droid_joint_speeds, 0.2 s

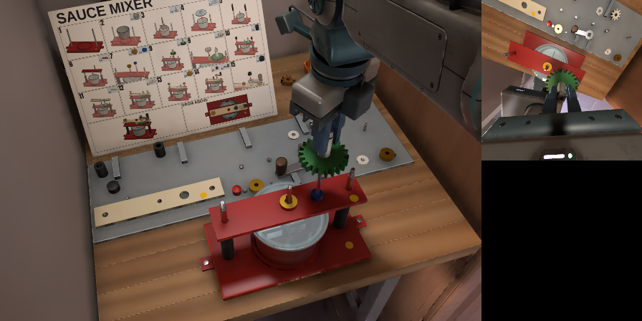R joints -1 -8 -11 112 -2 75 -28, 387 -68 1145, 0 0 -100, 31 -95 0, 16. Torso joints 489. Camera 60 196 1599, 59 -24 -77, -42 -91 -4

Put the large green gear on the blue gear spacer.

[0.01, 0.02, 0.00, 0.12, 0.00, -0.13, 0.04, 1.00, 0.000]
